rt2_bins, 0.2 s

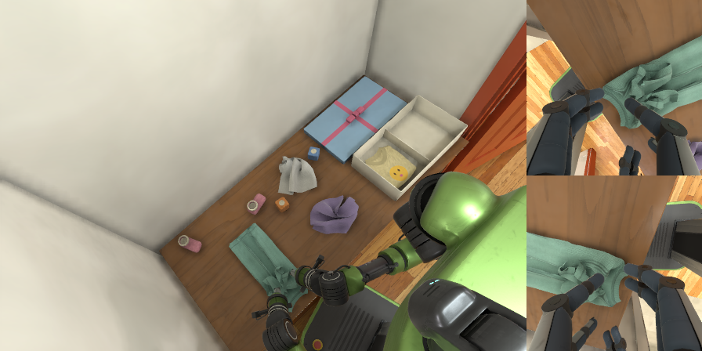R 292 -33 78, 11 1 -99, -99 -5 -11, 28, tips 0 -23 145, 12 22 147, -12 22 147. L 321 81 77, 6 -7 -100, 68 -73 10, 28, tips 0 23 145, 12 -22 146, -12 -23 147. Base. Camera 185 80 1257, 35 -29 -89, -83 -54 -15

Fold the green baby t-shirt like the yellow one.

0 129 129 115 128 128 128 200 128 128 128 128 128 128 128 128 128 130 127 114 127 126 130 198 128 128 128 128 128 128 128 128 128 128 128 128
